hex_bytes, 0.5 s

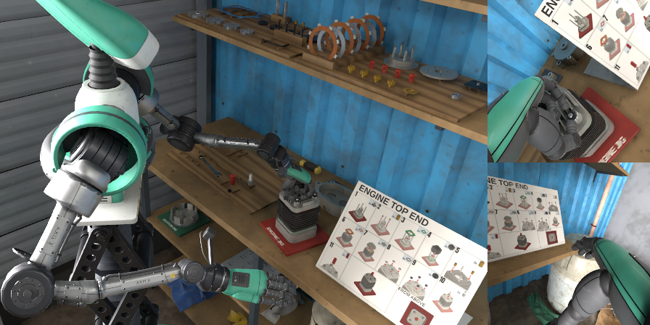R 98 872 824, 47 81 35, 88 -39 -27, 96, tips 15 -21 118, 21 115 119, 4 116 120, -12 116 116, -28 111 97. L 208 866 1203, -1 100 2, -98 0 -17, 9, tips 18 -30 107, 18 -64 108, 6 -43 74, -10 -40 65, -22 -40 58. Base. Camera 1038, 2 52 85, 100 -5 0

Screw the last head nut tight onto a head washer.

8008008008008008000128008008008008008008008008008008008008008008006938C471F7F780A7ACE0A7EA8107FF7F37E98028008008008008008007FD803812800800800
